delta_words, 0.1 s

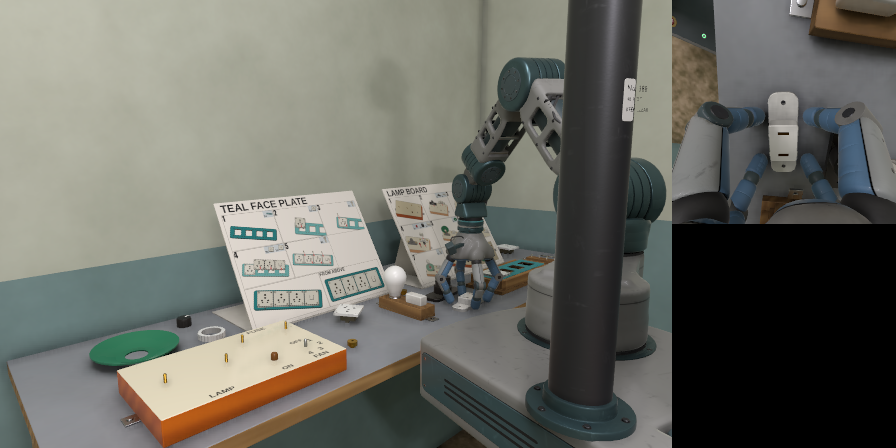R 314 352 1085, 0 100 0, -6 0 100, 70, tips 0 -45 158, 44 0 158, 0 44 158, -44 0 158. Base. Camera 374, 0 15 99, 100 2 0

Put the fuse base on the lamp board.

R up 1 tipaway 0 close 3t500506500i498500500m500498500r505500500
